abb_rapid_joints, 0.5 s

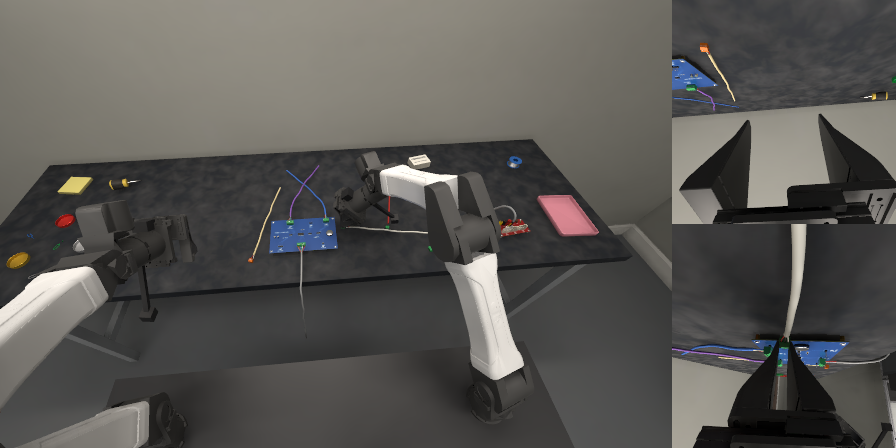R joints 17 50 72 35 53 -54, 544 -75 829, 12 67 -73, -98 18 1, 10. L joints -7 -17 136 12 84 -4, 400 328 954, 76 -1 -65, 0 100 -1, 75. Head -5 52. Camera 29 -6 1499, 61 -5 -79, -9 -100 0
T_ROB_R: MoveAbsJ [16.9,49.8,72.2,35.0,52.7,-54.4], vmax, fine, tool0;
T_ROB_R: g_MoveTo 10.2;
T_ROB_L: MoveAbsJ [-7.1,-17.5,136.4,11.6,84.3,-4.3], vmax, fine, tool0;
T_ROB_L: g_MoveTo 74.7;
Set_head [-4.9,52.2];

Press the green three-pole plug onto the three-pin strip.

T_ROB_R: MoveAbsJ [21.0,37.7,66.2,46.0,63.1,-39.7], vmax, fine, tool0;
T_ROB_R: g_MoveTo 0.2;
